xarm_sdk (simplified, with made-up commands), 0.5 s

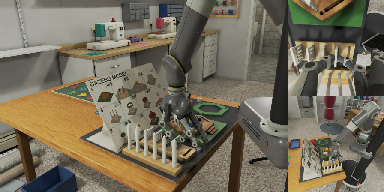R 249 359 72, 0 0 -100, -63 -77 0, 3, tips 0 -14 175, 30 110 169, 0 12 178, -30 110 168. Base. Camera -574 468 527, 94 1 -33, -1 -100 -4
arm.set_servo_cartesian([249.2, 358.9, 71.7, -180.0, 0.0, -39.4])
arm.set_gripper_position(15)
arm.move_thumb(0.0, -14.2, 175.2)
arm.move_index(30.3, 110.2, 168.6)
arm.move_middle(0.0, 11.8, 177.7)
arm.move_ring(-30.3, 110.3, 168.2)
base.move(0.0, 0.0, 0.0)

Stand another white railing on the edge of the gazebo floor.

arm.set_servo_cartesian([252.8, 357.4, 103.4, -180.0, 0.1, -40.4])
arm.set_gripper_position(0)
arm.move_thumb(0.0, -8.0, 172.9)
arm.move_index(30.3, 102.8, 173.0)
arm.move_middle(0.0, 0.9, 173.3)
arm.move_ring(-30.3, 98.5, 175.1)
